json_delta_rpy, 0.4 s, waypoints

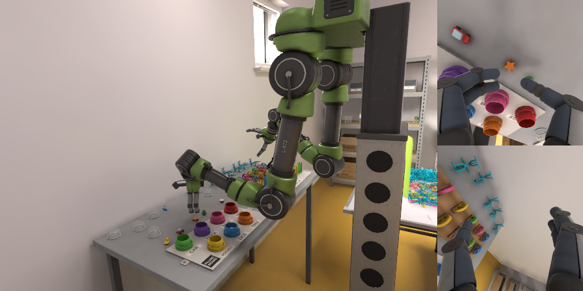R 516 -355 223, 86 -27 -43, 42 -12 90, 126, tips 0 -75 146, 12 74 147, -12 74 147. L 513 188 48, -1 0 -100, 54 -84 0, 31, tips 0 25 129, 12 -23 131, -12 -23 131. Base. Camera -166 953 532, 57 -80 -21, -82 -57 -6

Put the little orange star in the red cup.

{"right": {"position": {"x": -0.5, "y": 0.1, "z": 0.3}, "index": {"index_x": 0.0, "index_y": -0.1, "index_z": 0.0}, "middle": {"middle_x": 0.0, "middle_y": -0.1, "middle_z": 0.0}}, "left": {"position": {"x": 2.8, "y": 1.4, "z": -40.9}, "rotation": {"roll": 0.0, "pitch": -0.4, "yaw": 0.0}, "thumb": {"thumb_x": 0.0, "thumb_y": 0.4, "thumb_z": 0.8}, "index": {"index_x": 0.0, "index_y": 0.2, "index_z": 0.3}, "middle": {"middle_x": 0.0, "middle_y": -0.1, "middle_z": -0.1}}, "base": {"forward": 0.0, "left": 0.1, "turn_left": 0.0}}
